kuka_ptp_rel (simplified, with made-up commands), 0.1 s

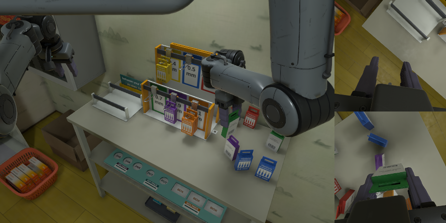R joints -18 15 -19 101 65 -95 99, 233 -312 212, -20 -14 -97, -61 79 2, 51. L joints -22 -4 11 121 -23 -78 12, 366 270 322, 34 0 -94, 0 -100 0, 40. Torso joints 738. Base. Camera -356 -109 753, 76 2 -65, 2 -100 -1

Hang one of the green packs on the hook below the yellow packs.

R: PTP_REL {A1 1.18, A2 1.91, A3 -6.25, A4 0.37, A5 -1.55, A6 0.98, A7 0.56}
R: GRIP(49.4)
